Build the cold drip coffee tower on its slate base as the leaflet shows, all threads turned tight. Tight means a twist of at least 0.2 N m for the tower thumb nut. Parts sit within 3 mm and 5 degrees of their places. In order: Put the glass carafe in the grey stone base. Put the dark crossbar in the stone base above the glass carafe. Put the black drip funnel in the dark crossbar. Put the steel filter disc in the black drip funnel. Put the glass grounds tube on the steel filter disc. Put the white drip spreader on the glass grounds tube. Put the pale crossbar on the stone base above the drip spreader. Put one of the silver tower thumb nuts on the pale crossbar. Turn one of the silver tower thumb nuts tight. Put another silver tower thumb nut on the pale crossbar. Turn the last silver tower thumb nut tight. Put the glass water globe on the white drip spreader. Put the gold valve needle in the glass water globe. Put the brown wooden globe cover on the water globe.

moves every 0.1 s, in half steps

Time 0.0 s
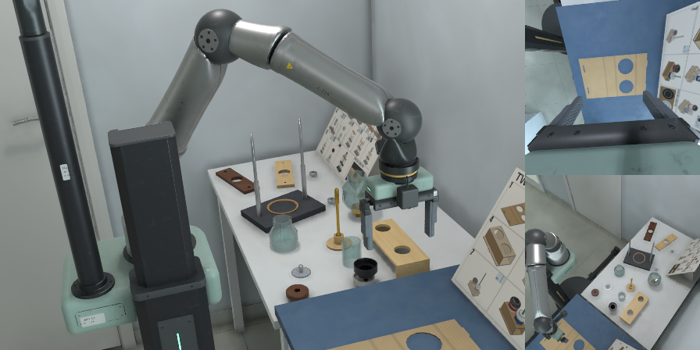C524 R545658509500600500597500525110e471566549

hold
B503500496
B509500487
B518500475
B528500463
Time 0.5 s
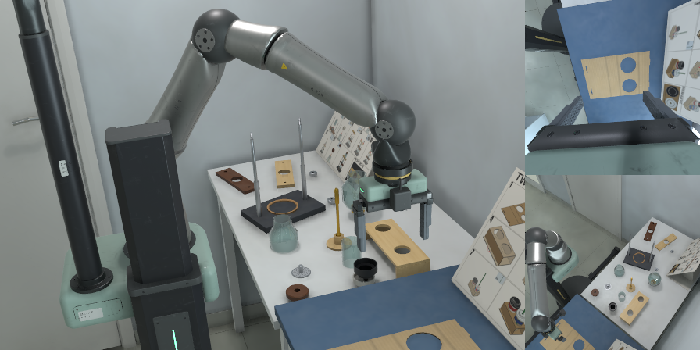C524 R540658507500600500598500519110e469566551

B536501451
B543503442
B548505435
B552508430
B554512427
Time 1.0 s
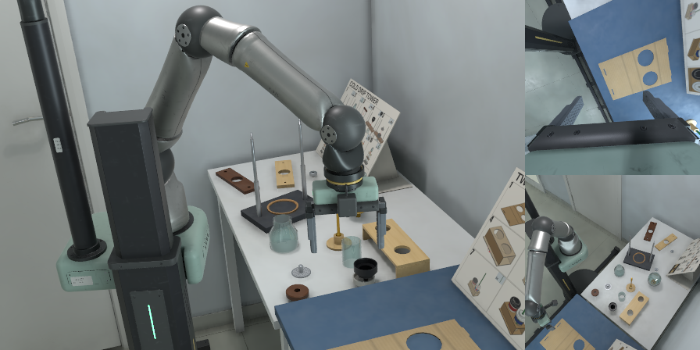C524 R517658506500600500600500495110e460566565

B554515425
B551517427
B547519431
B542519437
B536519444
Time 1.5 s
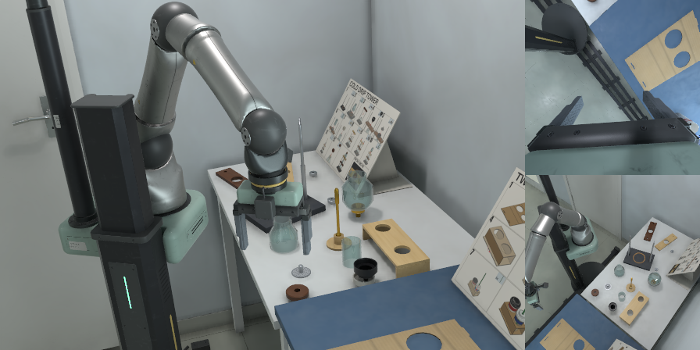C524 R485658510500600500595500469110e445566582

B528517454
B521513466
B513509478
B505505490
hold
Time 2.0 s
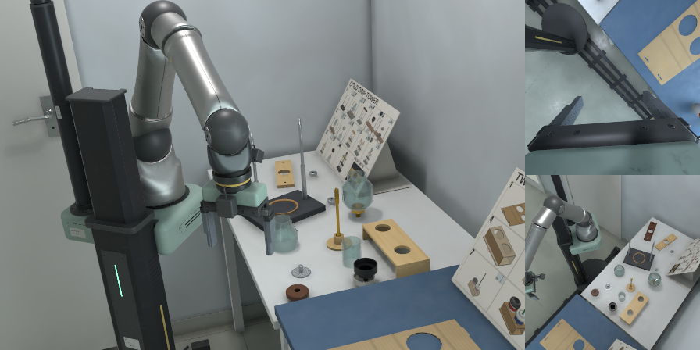C524 R471658512500600500592500460110e438566590

hold
hold
hold
hold
hold
R501506514500500500466
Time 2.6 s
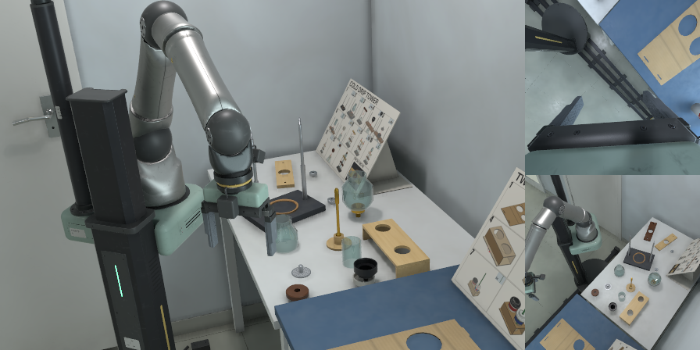C524 R472658512500600500592500460110e438566590

R503512534500502500500
R509522563
R509530583498504502500
R510534595498504502500
R512534597498504500500
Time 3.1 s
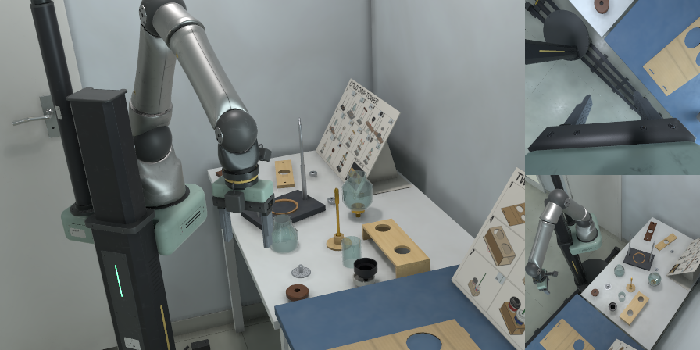C524 R474665530499600499591500458076e437561600

R512536597498504500500
R512536599500504502500
R510536599500504502500
R510536597500504500500
R512536599500504500500
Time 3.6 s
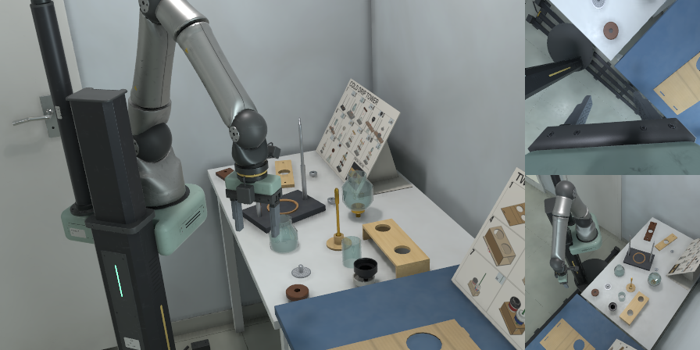C524 R478675558499600497589500454076e436556612

R512534599498504502500
R512534597498504502500
R512536597500504500500
R512536597500504500500
R510536599500504502500
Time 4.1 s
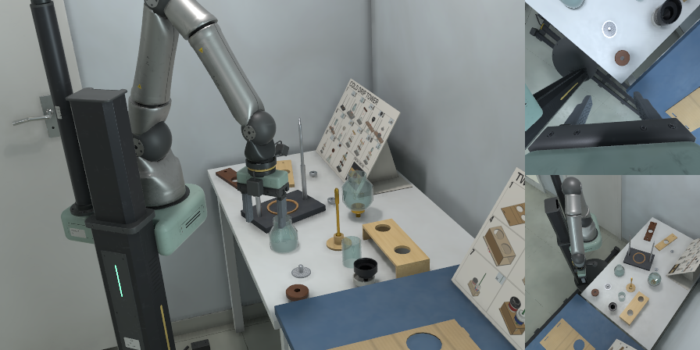C524 R482685585498600496587500451076e437555620

R510536599500504502500
R512536597498504502500
R512534597498504500500
R512534599500504500500
R510536599500504500500
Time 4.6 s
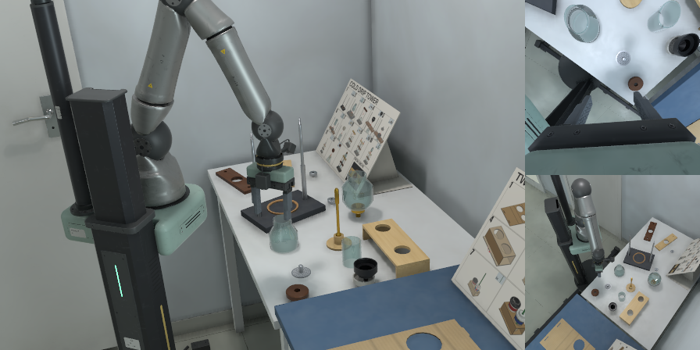C524 R485695613496600494585500447076e446557629

R512536597500504502500
R512536597500504502500
R512536597500504500500
R510534595500504500500
R509532587500504500500
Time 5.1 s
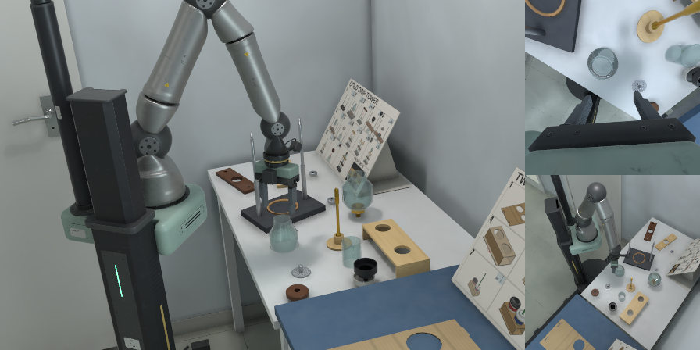C524 R489705640495600493583500444076e457563643

R507532561
R504528530500502500500
R501516510
hold
hold
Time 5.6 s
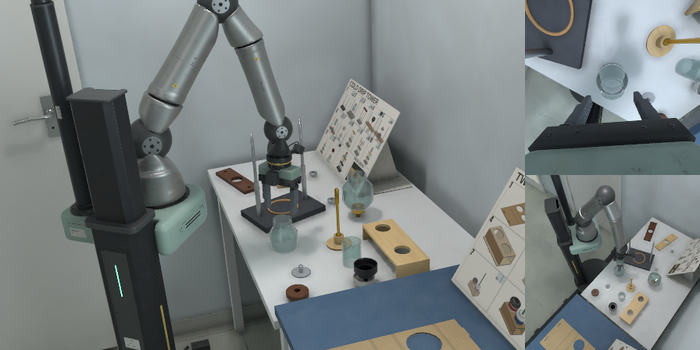C524 R490711649495600493582500442076e462567650

hold
R502512502
R504524504
R504534502
R500538500
